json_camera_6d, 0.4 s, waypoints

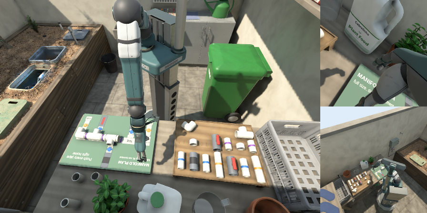R -75 218 750, 14 52 84, -15 85 -50, 95, tips 15 -8 124, 24 102 125, 6 102 125. Base. Camera 1732, -2 -61 -79
{"arm": {"position": [-0.075, 0.218, 0.750], "rotation": [0.979, 0.060, -0.194, -0.152, 0.851, -0.503], "gripper": 0.095, "thumb": [0.015, -0.008, 0.124], "index": [0.024, 0.102, 0.125], "middle": [0.006, 0.102, 0.125]}, "base": [0.000, 0.000, 0.000]}

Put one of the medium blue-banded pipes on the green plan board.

{"arm": {"position": [0.093, 0.244, 0.719], "rotation": [0.942, -0.104, -0.319, -0.117, 0.789, -0.603], "gripper": 0.095, "thumb": [0.015, -0.007, 0.125], "index": [0.024, 0.102, 0.125], "middle": [0.006, 0.102, 0.125]}, "base": [0.000, 0.000, 0.000]}
